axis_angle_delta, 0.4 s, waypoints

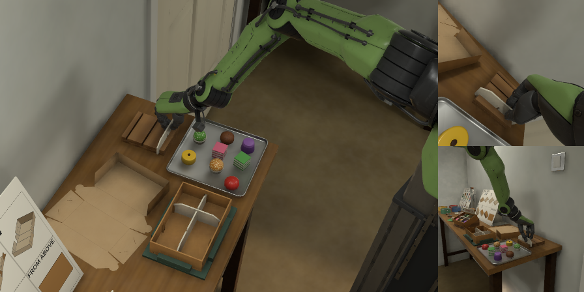R 51 -701 843, -18 -12 -98, 34 -94 5, 0, tips 15 40 125, 24 54 126, 6 55 125, -10 41 62. Base. Camera 914 72 2074, -54 -39 -75, -65 75 8

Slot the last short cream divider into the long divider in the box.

position: 0.0 0.0 3.9; rotation: -0.63 -0.22 0.75 0.2; thumb: 0.1 1.0 -0.3; index: -0.1 -0.7 -0.3; middle: 0.0 -0.3 -0.1; ring: 0.0 0.1 -0.3
base: 0.0 0.0 0.0
